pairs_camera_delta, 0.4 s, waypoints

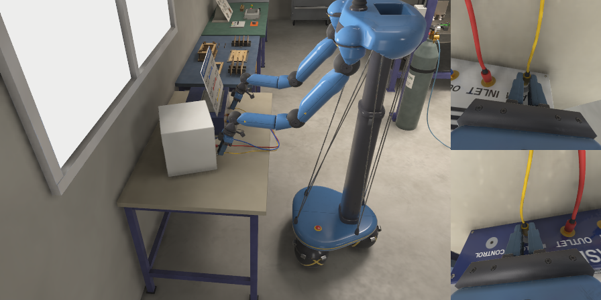R 49 -290 2467, -37 73 57, -8 59 -81, 15. L -27 11 2052, -36 80 47, 20 56 -80, 15. Base. Camera 1269, -4 -81 -58

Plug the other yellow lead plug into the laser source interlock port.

R: position x=-4 y=+1 z=+0 rotation rx=-0.1 ry=-0.4 rz=+0.4 grip=-15 | L: position x=-5 y=+1 z=-1 rotation rx=+0.0 ry=-0.1 rz=+0.1 grip=-15 | base forward=+0 left=+0 turn_left=+0.0
